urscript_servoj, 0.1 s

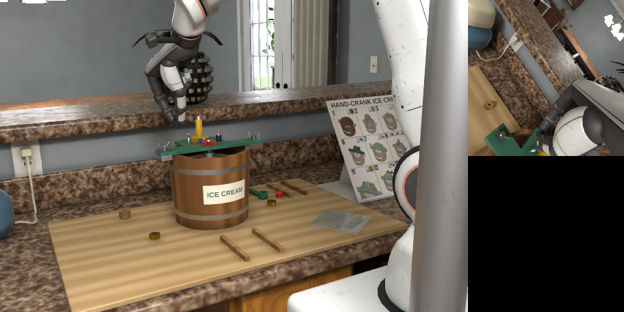R joints -18 13 91 -29 45 -4, 703 167 266, 8 -20 -98, 96 28 2, 0, tips 18 52 176, 23 81 178, 9 64 90, -15 61 80, -31 59 73. Torso joints 572. Base. Camera -346 516 430, 88 -42 -24, -44 -90 -3
servoj([-0.3100, 0.2191, 1.5970, -0.5056, 0.7775, -0.0727])
rq_move(255)
set_thumb([0.018, 0.052, 0.176])
set_index([0.023, 0.081, 0.178])
set_middle([0.009, 0.064, 0.090])
set_ring([-0.015, 0.061, 0.080])
set_little([-0.031, 0.059, 0.073])
set_torso([0.572])
set_base([0.000, 0.000, 0.0000])

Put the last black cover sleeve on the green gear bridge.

servoj([-0.2708, 0.1928, 1.6268, -0.4645, 0.7910, -0.1341])
set_thumb([0.020, 0.063, 0.173])
set_index([0.025, 0.070, 0.175])
set_ring([-0.015, 0.062, 0.079])
